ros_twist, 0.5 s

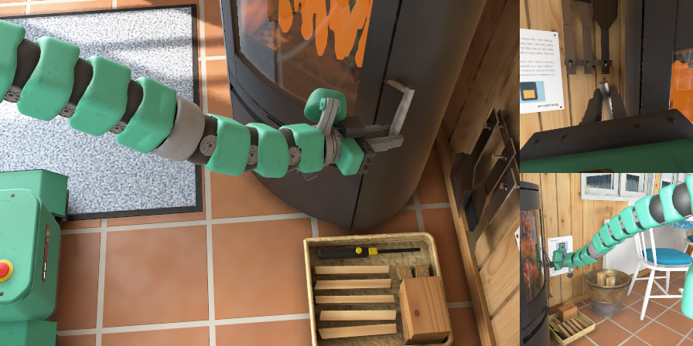R 955 25 508, 91 25 -32, -33 92 -20, 16. Camera 710 -600 1532, 1 49 -87, 100 -7 -2

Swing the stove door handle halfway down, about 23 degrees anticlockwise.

twist: {linear: {x: -0.003, y: -0.002, z: 0.002}, angular: {x: 0.01, y: 0.00, z: 0.00}}
gripper: {position: 0.042}
